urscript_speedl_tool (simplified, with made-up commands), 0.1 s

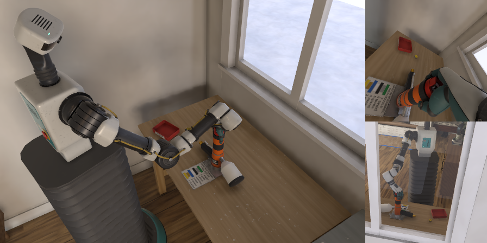R 126 989 985, 0 100 -1, -23 1 97, 45, tips 13 18 124, 23 78 125, 4 78 125, -12 70 122, -28 72 109. Base. Camera 1213, -3 66 75, 100 5 0

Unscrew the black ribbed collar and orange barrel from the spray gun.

speedl(in_tool([-0.008, -0.006, 0.001, 0.00, -0.01, -1.26]), a=5)
rq_move(177)
set_thumb([0.000, 0.000, 0.000])
set_index([0.000, 0.000, 0.000])
set_middle([0.000, 0.000, 0.000])
set_ring([0.000, 0.000, 0.000])
set_little([0.000, 0.000, 0.000])
set_base([0.000, 0.000, 0.00])
